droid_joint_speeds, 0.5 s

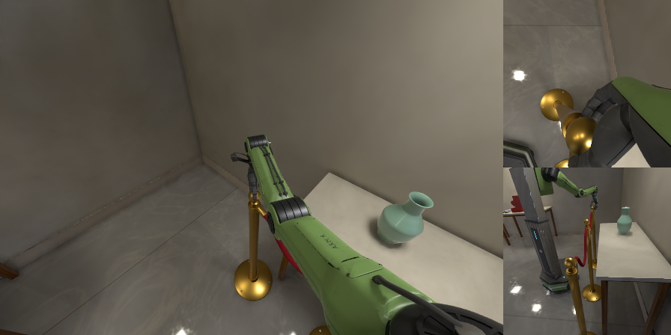R joints 52 2 47 -100 10, 612 -177 943, -59 11 -80, 78 -19 -60, 59, tips 15 10 125, 23 83 126, 6 84 125, -10 40 66. Torso joints 785. Base. Camera 130 -24 1547, 71 -21 -67, -28 -96 0

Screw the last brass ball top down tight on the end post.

[-0.02, -0.11, 0.04, -0.02, -2.01, 0.39, 0.000, 0.000, 0.000, 0.000, 0.000, 0.000, 0.000, 0.000, 0.000, 0.000, 0.000, 0.000, 0.000, 0.000, 0.000, 0.000]
